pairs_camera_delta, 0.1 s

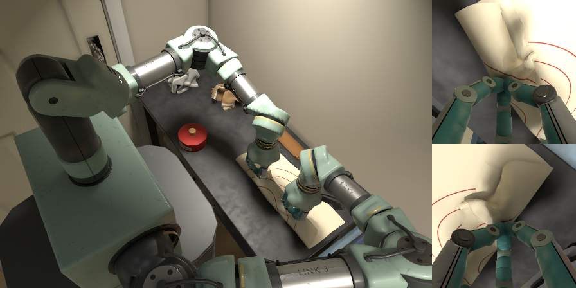R 225 191 908, -2 61 80, -83 44 -35, 0, tips 0 -6 146, 5 3 147, -5 3 146. L 134 85 987, -1 60 80, 83 -44 34, 0, tips 0 6 146, 5 -3 147, -6 -3 146. Base. Camera 1732, 2 -60 -80

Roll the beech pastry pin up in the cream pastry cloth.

R: position x=+0 y=+2 z=+1 grip=+26 thumb thumb_x=+0 thumb_y=+20 thumb_z=-14 index index_x=-27 index_y=-16 index_z=-23 middle middle_x=+25 middle_y=-14 middle_z=-21 | L: position x=+0 y=+1 z=+2 grip=+26 thumb thumb_x=+0 thumb_y=-21 thumb_z=-14 index index_x=-27 index_y=+15 index_z=-22 middle middle_x=+26 middle_y=+15 middle_z=-21
